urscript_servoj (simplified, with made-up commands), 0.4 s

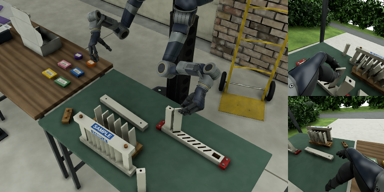R joints 19 32 -28 101 52 -86 22, 483 -21 183, -22 60 -77, 94 34 0, 96, tips 15 -12 123, 21 106 124, 4 106 125, -13 107 122, -28 104 102. L joints 29 40 61 95 23 -93 -4, 401 581 171, 71 -32 -63, -45 -89 -4, 2, tips 15 -38 124, 24 -55 125, 7 -55 125, -10 -43 56, -22 -42 51. Torso joints 552. Base. Camera 1039 1205 1109, -41 -60 -69, -82 58 -2
right: servoj([0.3380, 0.5639, -0.4899, 1.7702, 0.9066, -1.5097, 0.3848])
right: rq_move(0)
right: set_thumb([0.015, -0.012, 0.123])
right: set_index([0.021, 0.106, 0.124])
right: set_middle([0.004, 0.106, 0.125])
right: set_ring([-0.013, 0.107, 0.122])
right: set_little([-0.028, 0.104, 0.102])
left: servoj([0.5091, 0.6995, 1.0633, 1.6656, 0.4034, -1.6271, -0.0706])
left: rq_move(249)
left: set_thumb([0.015, -0.038, 0.124])
left: set_index([0.024, -0.055, 0.125])
left: set_middle([0.007, -0.055, 0.125])
left: set_ring([-0.010, -0.043, 0.056])
left: set_little([-0.022, -0.042, 0.051])
set_torso([0.552])
set_base([0.000, 0.000, 0.0000])

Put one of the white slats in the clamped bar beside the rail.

right: servoj([0.3387, 0.5651, -0.4890, 1.7708, 0.9078, -1.5113, 0.3853])
left: servoj([0.5084, 0.6953, 1.0632, 1.6631, 0.4049, -1.6274, -0.0754])
left: rq_move(255)
left: set_thumb([0.017, -0.052, 0.119])
left: set_index([0.022, -0.048, 0.123])
left: set_middle([0.006, -0.047, 0.121])
left: set_ring([-0.010, -0.044, 0.055])
set_base([0.000, 0.000, 0.0001])
